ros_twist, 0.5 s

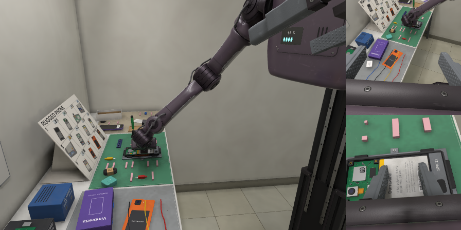R 395 -574 34, -20 -76 -62, -97 26 0, 45. L 353 172 556, 15 -88 -45, -99 -11 -13, 110. Base. Camera 601 404 562, -32 -88 -34, -94 34 0

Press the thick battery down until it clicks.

right_twist: {linear: {x: 0.000, y: 0.005, z: -0.018}, angular: {x: 0.00, y: 0.00, z: 0.00}}
right_gripper: {position: 0.045}
left_twist: {linear: {x: -0.001, y: 0.004, z: 0.000}, angular: {x: 0.00, y: 0.00, z: 0.00}}
left_gripper: {position: 0.110}
cmd_vel: {linear: {x: 0.000, y: 0.000}, angular: {z: 0.000}}
